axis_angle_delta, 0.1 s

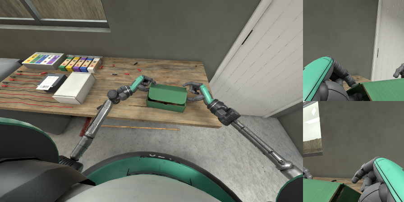R 458 -113 118, 30 85 -44, 80 3 60, 31, tips 16 13 124, 15 76 125, 7 43 74, -10 40 66, -21 39 59. L 475 48 115, 21 -87 -44, -80 11 -59, 0, tips 16 -36 123, 17 -53 124, 6 -45 63, -10 -43 56, -22 -42 51. Base. Head 8 53. Camera 92 11 529, 56 8 -82, 14 -99 -1

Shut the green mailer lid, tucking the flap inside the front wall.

right position: -0.3 -2.4 0.4; rotation: -0.85 0.32 -0.42 1.2; gripper: 2.6; thumb: 0.0 0.4 0.0; index: 0.0 0.1 0.0; middle: 0.0 0.0 0.0; ring: 0.0 0.1 0.0; little: 0.0 0.0 0.0
left position: 0.0 -0.1 -0.2; rotation: 0.51 0.83 -0.21 0.2; thumb: 0.3 -1.3 -0.5; index: 0.2 1.1 -0.4; middle: 0.0 0.1 0.0; ring: 0.0 0.0 0.0; little: 0.1 0.1 0.1
base: 0.0 0.0 0.0
